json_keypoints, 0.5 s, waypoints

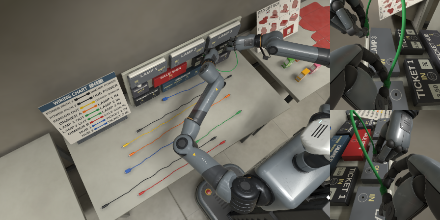R 667 -280 325, 78 -2 -63, 20 95 22, 0, tips 16 41 107, 25 63 109, 6 45 63, -14 43 56. L 703 -147 287, 76 -9 -64, -6 98 -21, 0, tips 16 -35 108, 25 -56 110, 6 -45 63, -14 -43 56. Base. Camera 185 489 1279, 35 -25 -90, -58 -81 0
{"right": {"points": [573.6, -278.0, 401.0, 664.8, -289.9, 323.2, 668.8, -270.9, 327.6], "thumb": [16.5, 41.2, 107.3], "index": [25.4, 63.0, 109.3], "middle": [5.6, 45.1, 63.2], "ring": [-13.5, 42.6, 56.3]}, "left": {"points": [611.8, -136.1, 364.1, 702.8, -137.2, 285.3, 704.0, -156.7, 289.4], "thumb": [15.9, -34.5, 107.8], "index": [24.7, -56.0, 109.8], "middle": [5.6, -44.8, 63.4], "ring": [-13.6, -42.9, 56.3]}, "base": [0.0, 0.0, 0.000]}

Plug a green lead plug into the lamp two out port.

{"right": {"points": [573.7, -277.8, 400.9, 664.8, -290.0, 323.0, 668.9, -270.4, 327.5], "thumb": [17.7, 47.2, 104.2], "index": [24.4, 57.0, 106.3], "middle": [5.6, 44.9, 63.8], "ring": [-13.3, 41.5, 57.3]}, "left": {"points": [636.8, -147.1, 341.8, 727.9, -148.1, 263.1, 729.1, -167.9, 267.3], "thumb": [18.9, -46.5, 101.8], "index": [23.7, -44.0, 102.8], "middle": [5.6, -44.8, 64.2], "ring": [-13.4, -42.2, 56.0]}, "base": [-0.1, 0.0, 0.000]}
